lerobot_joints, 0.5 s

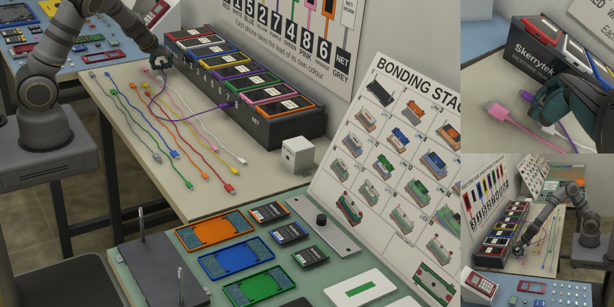R joints 8 28 43 109 -69 28 91, 496 234 11, -3 21 -98, 100 -7 -5, 0, tips 15 31 90, 16 45 91, 5 37 60. Torso joints 475. Base. Camera -147 -1418 802, 41 74 -54, 88 -47 2
{"j1.pos": 8.0, "j2.pos": 28.3, "j3.pos": 43.4, "j4.pos": 109.2, "j5.pos": -68.8, "j6.pos": 28.5, "j7.pos": 91.1, "grip.pos": 0, "thumb_x.pos": 15.2, "thumb_y.pos": 31.3, "thumb_z.pos": 90.0, "index_x.pos": 16.2, "index_y.pos": 44.8, "index_z.pos": 91.1, "middle_x.pos": 5.3, "middle_y.pos": 36.6, "middle_z.pos": 60.1, "t1.pos": 474.6, "forward.pos": 0.0, "left.pos": 0.0, "turn_left.pos": 0.0}

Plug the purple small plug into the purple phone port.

{"j1.pos": 11.2, "j2.pos": 15.5, "j3.pos": 39.8, "j4.pos": 115.3, "j5.pos": -60.4, "j6.pos": 37.4, "j7.pos": 105.3, "grip.pos": 0, "thumb_x.pos": 14.9, "thumb_y.pos": 36.2, "thumb_z.pos": 88.2, "index_x.pos": 16.2, "index_y.pos": 40.7, "index_z.pos": 89.1, "middle_x.pos": 5.3, "middle_y.pos": 36.6, "middle_z.pos": 57.9, "t1.pos": 474.7, "forward.pos": 0.0, "left.pos": 0.2, "turn_left.pos": 0.0}
